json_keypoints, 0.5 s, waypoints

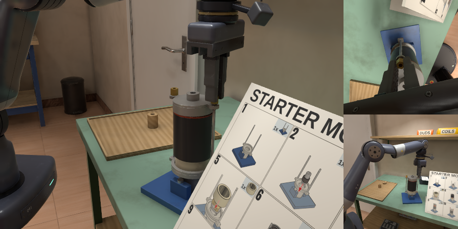R 602 -106 229, 0 0 -100, -51 -86 0, 12. Camera 577 -656 394, -9 93 -35, 100 9 -1
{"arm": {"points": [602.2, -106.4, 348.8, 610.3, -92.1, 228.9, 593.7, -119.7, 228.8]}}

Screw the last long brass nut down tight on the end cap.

{"arm": {"points": [601.5, -106.6, 348.0, 611.3, -105.9, 228.0, 591.1, -107.1, 228.0]}}
